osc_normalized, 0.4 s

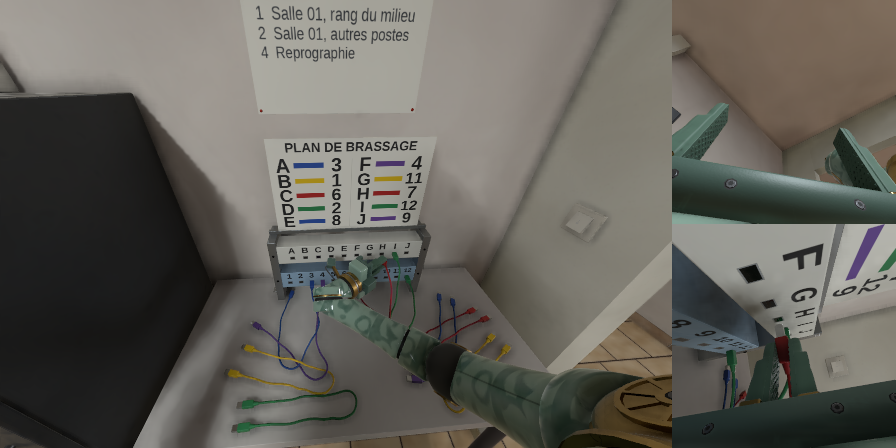R 531 -380 1010, 28 -96 0, -2 0 100, 12. L 219 349 1301, 0 -14 99, -90 -44 -6, 110. Base. Head -25 32. Camera 125 -38 1467, 77 -36 -53, -42 -91 0

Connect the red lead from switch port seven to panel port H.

[0.024, -0.011, -0.003, -0.012, 0.006, 0.000, 1.00, 0.000, 0.000, 0.000, 0.000, 0.000, 0.000, -1.00, 0.000, 0.000, 0.000, 0.000, 0.000]
